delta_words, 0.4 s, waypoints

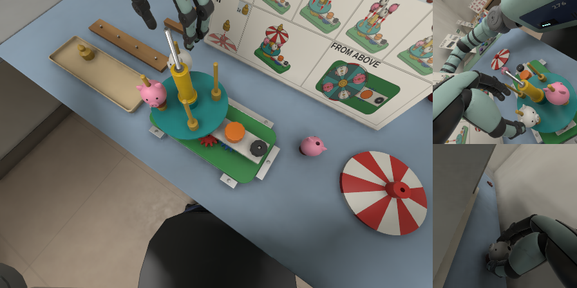R 335 256 395, -21 94 27, -57 -34 75, 28, tips 13 17 105, 20 57 105, 5 59 105. L -56 136 189, 0 100 0, -89 0 47, 47, tips 13 -9 104, 21 -68 106, 6 -69 105. Base. Head 1 46. Camera 290, -1 96 29, 100 1 0

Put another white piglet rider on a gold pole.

R right 4 up 10 near 3 ccw 1 close 15t500508499i500496499m500495499 L left 2 up 2 away 1 ccw 2 open 1t500500500i500500500m500500500
